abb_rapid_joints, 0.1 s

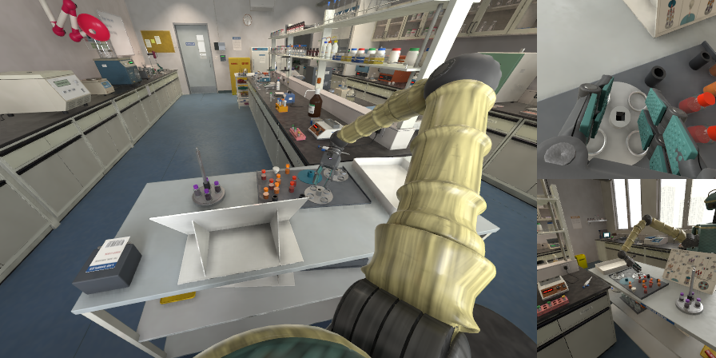R joints 156 54 -25 87 -9 -83 36, 516 -670 85, -22 66 -72, 95 31 0, 44. Torso joints 592. Base. Head -37 36. Camera 120 -57 606, 65 -49 -59, -60 -80 0
MoveAbsJ [155.9,54.1,-24.7,86.8,-9.0,-83.0,35.5], vmax, fine, tool0;
g_MoveTo 43.8;
Set_torso [592.0];
Set_base [0.0,0.0,0.0];
Set_head [-37.0,35.9];

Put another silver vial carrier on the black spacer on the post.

MoveAbsJ [155.9,53.7,-24.7,87.2,-9.0,-82.5,35.6], vmax, fine, tool0;
